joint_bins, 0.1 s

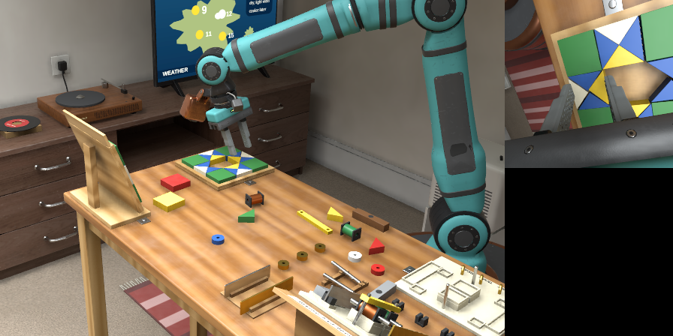R joints 40 9 105 0 83 45, 515 -384 59, -23 20 -95, 97 10 -22, 40. Base. Camera 1343 897 702, -51 -75 -42, -83 55 3

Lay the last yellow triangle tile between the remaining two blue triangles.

123 122 134 130 125 136 93 128 128 128
